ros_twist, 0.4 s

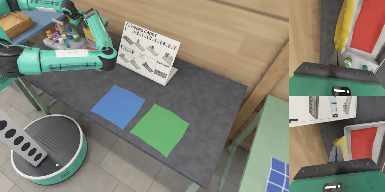R 697 -212 192, 45 1 -90, -90 0 -45, 2. L 700 -14 189, 45 -1 -89, -89 2 -45, 2. Base. Camera -158 -1048 1008, 52 32 -79, 52 -85 0

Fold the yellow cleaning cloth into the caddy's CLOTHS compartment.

right_twist: {linear: {x: -0.009, y: 0.001, z: -0.025}, angular: {x: 0.00, y: 0.00, z: 0.00}}
right_gripper: {position: 0.000}
left_twist: {linear: {x: -0.011, y: 0.000, z: -0.025}, angular: {x: 0.00, y: 0.00, z: 0.00}}
left_gripper: {position: 0.000}
cmd_vel: {linear: {x: 0.000, y: 0.000}, angular: {z: 0.000}}
